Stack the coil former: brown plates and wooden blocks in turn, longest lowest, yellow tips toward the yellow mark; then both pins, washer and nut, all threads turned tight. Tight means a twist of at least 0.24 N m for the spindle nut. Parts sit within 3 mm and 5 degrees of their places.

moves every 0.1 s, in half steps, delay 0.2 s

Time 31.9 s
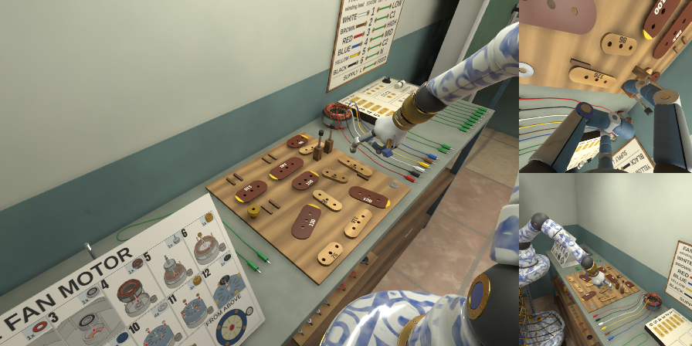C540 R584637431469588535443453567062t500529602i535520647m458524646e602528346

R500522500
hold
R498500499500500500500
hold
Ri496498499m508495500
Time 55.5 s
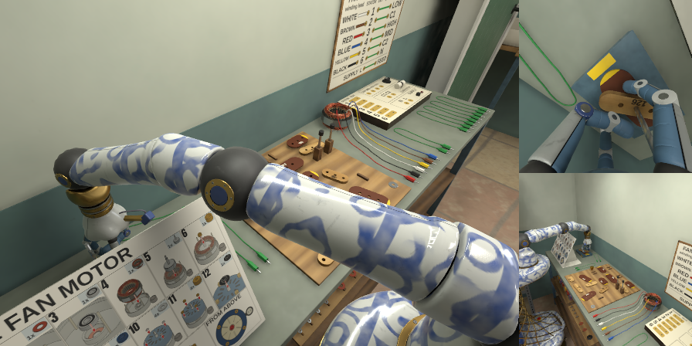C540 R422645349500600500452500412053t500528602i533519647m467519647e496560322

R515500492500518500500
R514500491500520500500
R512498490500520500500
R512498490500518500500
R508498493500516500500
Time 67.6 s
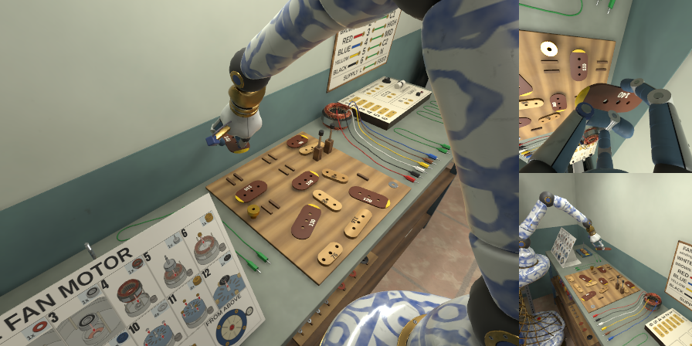C540 R483604396477590537452456576051t500528602i533515649m467516648e541502322

R440500447499434502500
R438500446499434502500e538518544
R437498447498434504500e533526549
R439498448498434504500e524532550
R437500447500434504500e514540552
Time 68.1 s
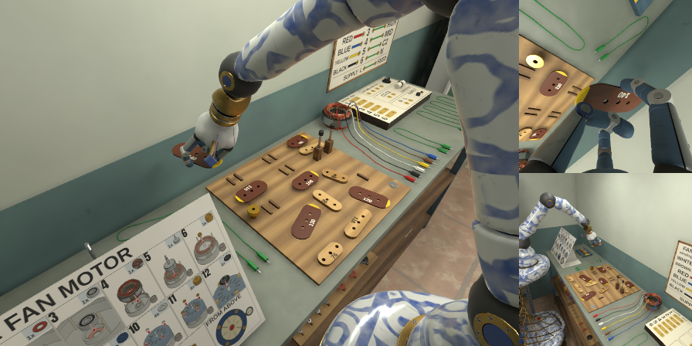C540 R467603382460590519419455538051t500528602i533515649m467516648e550504330

R436500449500434504500
R438500450498434504500
R437500447499434502500
R435500447499434502500
R431504442499434502500
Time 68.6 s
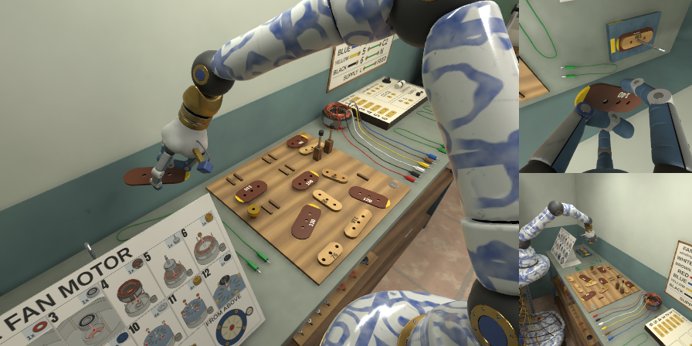C540 R450603366455589491413454484051t500528602i533515649m467516648e548517343

R426508439498438504500
R420514432500448504500
R418522431501460503500
R430534439500476500500
R448544453500490500500
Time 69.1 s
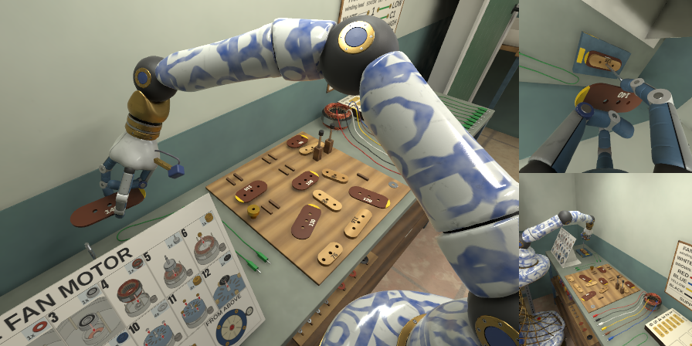C540 R428607346465588467435452441051t500528602i533515649m467516648e529534346

R471542474
R488536489501500503500
R497520496
R500506500
hold
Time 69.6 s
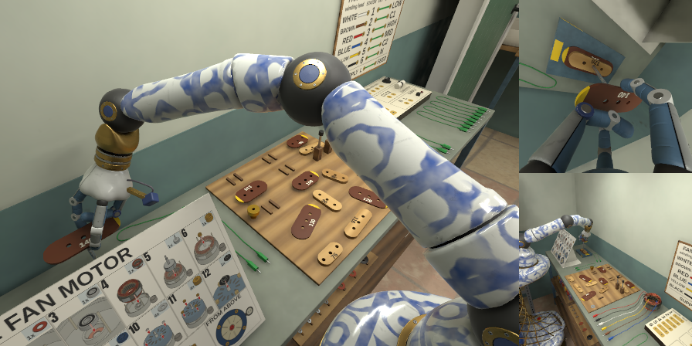C540 R422616341466588467437452439051t500528603i533515649m467516648e521541344

hold
R500502500
R500506500498500499500
R500510500
R500510500498500499500
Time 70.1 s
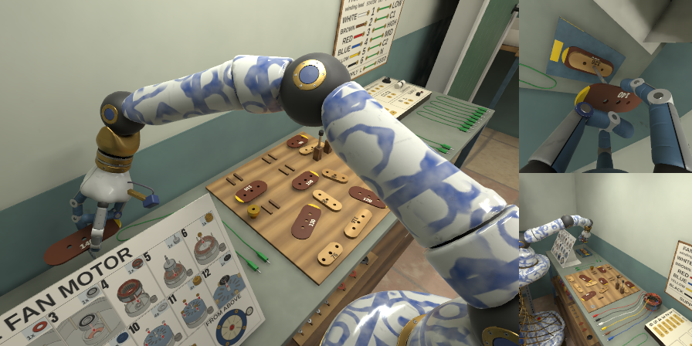C540 R422617341466588466437452439051t500528602i533515649m467516648e520542344

R500510500
R500510500
R500510500
R500506500
R500502500
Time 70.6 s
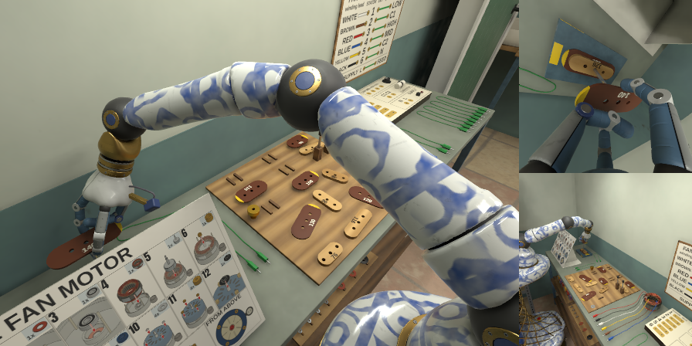C540 R422620341466588466437452439051t500528602i533515649m467516648e520544344

hold
hold
hold
R500502500
R500504500
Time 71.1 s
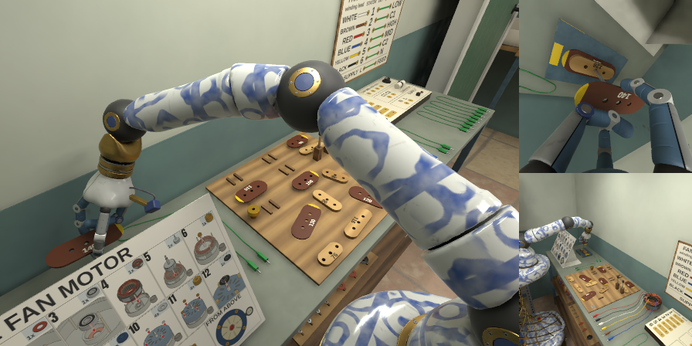C540 R422620341466588466437452439051t500528602i533515649m467516648e520544344

hold
hold
hold
hold
R498498499
